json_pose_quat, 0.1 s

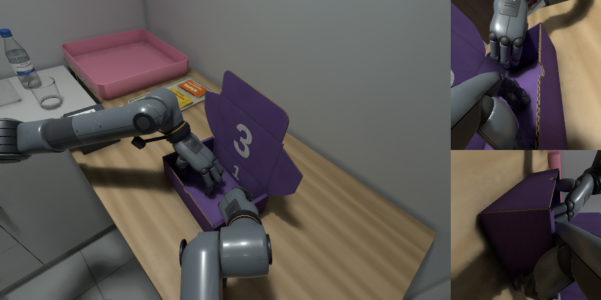R 549 -132 29, 67 -10 -74, 17 99 3, 4, tips 17 32 122, 24 52 124, 6 53 124, -13 54 120. L 523 26 18, 0 0 -100, -31 95 0, 61, tips 16 -9 123, 27 -86 125, 6 -86 124, -16 -86 121. Base. Camera 258 -290 551, 54 46 -70, 70 -71 8
{"right": {"position": [0.549, -0.132, 0.029], "rotation": [0.361, 0.084, 0.928, -0.018], "gripper": 0.004, "thumb": [0.017, 0.032, 0.122], "index": [0.024, 0.052, 0.124], "middle": [0.006, 0.053, 0.124], "ring": [-0.013, 0.054, 0.120]}, "left": {"position": [0.523, 0.026, 0.018], "rotation": [0.001, 0.156, -0.988, 0.002], "gripper": 0.061, "thumb": [0.016, -0.009, 0.123], "index": [0.027, -0.086, 0.125], "middle": [0.006, -0.086, 0.124], "ring": [-0.016, -0.086, 0.121]}, "base": [0.000, 0.000, 0.000]}

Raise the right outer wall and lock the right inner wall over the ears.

{"right": {"position": [0.552, -0.133, 0.023], "rotation": [0.390, 0.081, 0.917, -0.024], "gripper": 0.000, "thumb": [0.020, 0.044, 0.119], "index": [0.024, 0.045, 0.121], "middle": [0.006, 0.047, 0.120], "ring": [-0.013, 0.052, 0.119]}, "left": {"position": [0.523, 0.028, 0.011], "rotation": [0.004, 0.156, -0.988, 0.001], "gripper": 0.062, "thumb": [0.017, -0.007, 0.123], "index": [0.027, -0.085, 0.125]}}
